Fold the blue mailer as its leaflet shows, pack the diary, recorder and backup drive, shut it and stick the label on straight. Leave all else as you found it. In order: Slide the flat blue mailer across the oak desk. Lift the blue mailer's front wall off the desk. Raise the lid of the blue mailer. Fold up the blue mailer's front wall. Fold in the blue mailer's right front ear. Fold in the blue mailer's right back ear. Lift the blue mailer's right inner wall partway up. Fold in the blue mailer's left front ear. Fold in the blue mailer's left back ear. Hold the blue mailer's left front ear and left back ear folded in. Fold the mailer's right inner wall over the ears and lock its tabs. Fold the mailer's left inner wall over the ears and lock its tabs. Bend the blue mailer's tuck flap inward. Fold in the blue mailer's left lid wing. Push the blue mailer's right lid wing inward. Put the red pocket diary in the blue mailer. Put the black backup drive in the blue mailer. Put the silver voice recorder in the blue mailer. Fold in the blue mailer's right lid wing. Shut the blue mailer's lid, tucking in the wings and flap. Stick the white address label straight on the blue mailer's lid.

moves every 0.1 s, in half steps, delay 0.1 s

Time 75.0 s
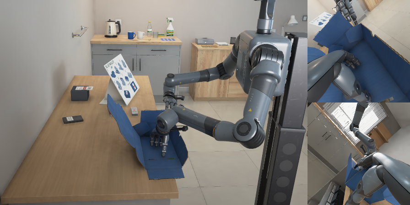C520 R531664639489583446510447416096t517487622i529602625m506609624r482607621e611612702 L515679579494600500519501402080t518503623i528408624m506406625r483406621e588619499

R526510567518500502500m500499500e531468530
R531512551516500501500m500498500r500501501e536472526
R522510531512500500500m500498500
R509506515
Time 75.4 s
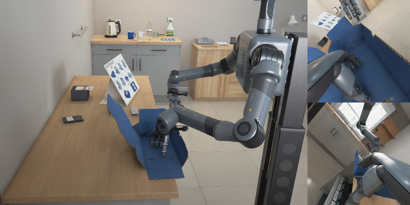C520 R537666652487589457511458410096t517487622i529602625m506608624r482607621e617605709 L516679578494600500519501402080t518503623i528408624m506406625r483406621e588619499

R501504506503500499500m500499500
hold
R496502499
hold
R494500498t500506502i500499500m500497500r500497499 L500528493t499497500
R490492489504500498500t500508502i499494500m500492500r501492499 L500516493t499499501i500497501m500498500r500498500
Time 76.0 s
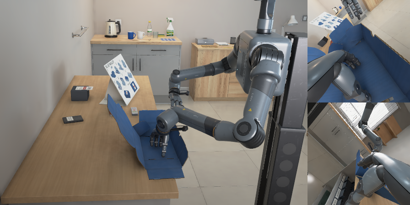C520 R538667654487590458511459409096t517487622i529602625m506607624r482607622e619604710 L515679578494600500519501402080t518503623i528408624m506406625r483406621e588619499

R489480476509502497500i500497499m500488500r501489500 L499498494t499503500i500496501m500495500r500495500
R485460454518502495500i500499499m500494500r500495500 L498462496t499507499i501492500m500492500r499492500
R481440435525504495500i500498499m500495500r500495500 L497422498i500495500
R478432424529504495500 L499404494i500495500e492482483
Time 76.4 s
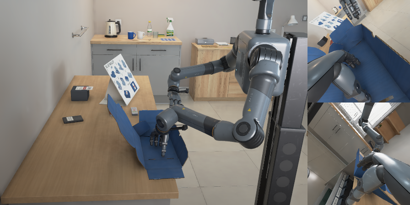C520 R537664650488592463509464407086t517494623i528596625m506597624r483598621e617601711 L515678578495600499518500402084t517504624i528404625m506402625r483402621e588618498

R474438419529504495500t500498499i500499500m500499500 L504410486t500502500
R463456414525504495500t500509502i500493501m500495500 L513432465501502498500
R454476410522504495500t500503500i500499500m500499500 L521458442504502498500
R446494407519504496500t500506500i500497500m500498500 L529482419505502496500
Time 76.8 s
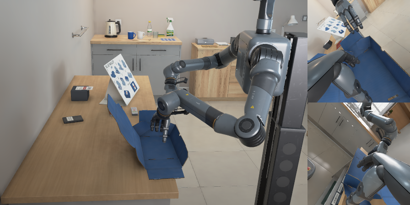C520 R530650632492599486505487401081t517496624i528593625m506594624r483595621e603598711 L516657574494600500518501402095t517510623i529399625m506397625r482398621e587613492

R443504408515502495500t500514500i500493500m500497500 L536494404505502496500
R443516412511502498500t500498499i500502500m500501500 L541500400505504496500
R444528421t500495499 L543504401505504496500
R455550437502500501500 L547510406506500499500e581466472
